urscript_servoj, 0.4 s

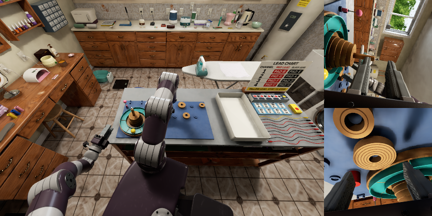R joints 85 54 24 82 -124 -40 34, 218 -579 72, 52 13 -84, -21 98 2, 85. L joints -36 53 53 50 -52 -75 -71, 407 -281 194, 7 -100 0, 0 0 100, 28. Torso joints 805. Base. Head -69 52. Camera -32 -75 854, 22 -57 -79, -93 -36 0
servoj([1.4754, 0.9366, 0.4110, 1.4362, -2.1672, -0.7030, 0.5902]) # right
rq_move(25) # right
servoj([-0.6355, 0.9219, 0.9240, 0.8747, -0.9135, -1.3063, -1.2384]) # left
rq_move(178) # left
set_torso([0.805])
set_base([0.000, 0.000, 0.0000])
set_head([-1.2073, 0.9084])

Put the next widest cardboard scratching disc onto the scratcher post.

servoj([1.4786, 0.9554, 0.4110, 1.4196, -2.1670, -0.6958, 0.5841]) # right
servoj([-0.6358, 0.9235, 0.9230, 0.8733, -0.9138, -1.3066, -1.2378]) # left
set_base([0.000, 0.000, 0.0002])
set_head([-1.2048, 0.9085])
